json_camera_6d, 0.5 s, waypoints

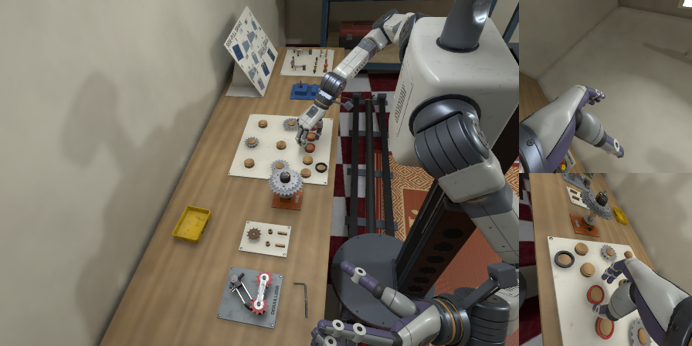R 195 -124 1227, 7 68 73, -83 45 -34, 51, tips 15 14 125, 23 80 125, 6 80 125, -10 40 66, -21 39 60. L 107 167 434, -87 -40 29, 45 -42 79, 96, tips 15 12 123, 21 -106 124, 4 -106 125, -13 -107 122, -28 -104 102. Base. Camera 890, -9 -67 -74
{"right": {"position": [0.195, -0.124, 1.227], "rotation": [0.554, 0.583, -0.594, -0.830, 0.446, -0.336], "gripper": 0.051, "thumb": [0.015, 0.014, 0.125], "index": [0.023, 0.080, 0.125], "middle": [0.006, 0.080, 0.125], "ring": [-0.010, 0.040, 0.066], "little": [-0.021, 0.039, 0.060]}, "left": {"position": [0.107, 0.167, 0.434], "rotation": [0.196, -0.815, -0.545, 0.453, -0.417, 0.788], "gripper": 0.096, "thumb": [0.015, 0.012, 0.123], "index": [0.021, -0.106, 0.124], "middle": [0.004, -0.106, 0.125], "ring": [-0.013, -0.107, 0.122], "little": [-0.028, -0.104, 0.102]}, "base": [0.000, 0.000, 0.000]}

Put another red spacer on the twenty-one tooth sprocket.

{"right": {"position": [0.198, -0.106, 1.249], "rotation": [0.554, 0.583, -0.594, -0.830, 0.446, -0.336], "gripper": 0.050, "thumb": [0.015, 0.013, 0.125], "index": [0.023, 0.080, 0.125], "middle": [0.006, 0.080, 0.125], "ring": [-0.010, 0.040, 0.066], "little": [-0.021, 0.039, 0.059]}, "left": {"position": [0.107, 0.167, 0.434], "rotation": [0.196, -0.815, -0.545, 0.453, -0.417, 0.788], "gripper": 0.096, "thumb": [0.015, 0.012, 0.123], "index": [0.021, -0.106, 0.124], "middle": [0.004, -0.106, 0.125], "ring": [-0.013, -0.107, 0.122], "little": [-0.028, -0.104, 0.102]}, "base": [0.000, 0.000, 0.000]}
